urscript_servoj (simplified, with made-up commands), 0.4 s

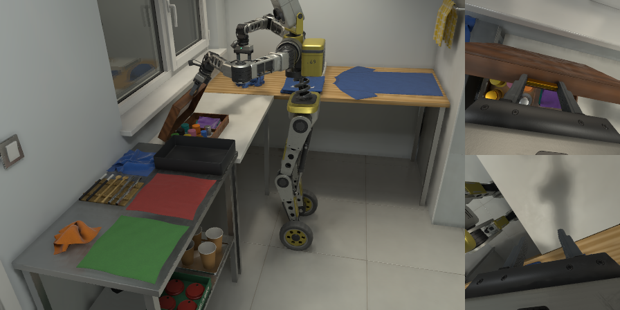R joints 104 50 -94 123 102 -91 -3, 356 -169 283, 0 0 -100, 97 -26 -1, 60. L joints 90 62 -89 112 64 -69 53, 523 265 263, 55 -1 -84, -2 -100 0, 60. Torso joints 480. Base. Camera -233 2149 959, 25 -84 -48, -96 -26 -5
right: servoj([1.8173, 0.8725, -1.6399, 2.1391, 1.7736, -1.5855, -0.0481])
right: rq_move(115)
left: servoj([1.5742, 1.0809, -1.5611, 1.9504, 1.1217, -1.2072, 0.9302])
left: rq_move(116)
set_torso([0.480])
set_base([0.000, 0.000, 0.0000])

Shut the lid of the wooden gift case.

right: servoj([1.8178, 0.8718, -1.6398, 2.1396, 1.7738, -1.5857, -0.0468])
left: servoj([1.5322, 1.1534, -1.5721, 2.0705, 1.0491, -1.1900, 0.9977])
left: rq_move(130)
set_base([0.000, 0.000, -0.0001])
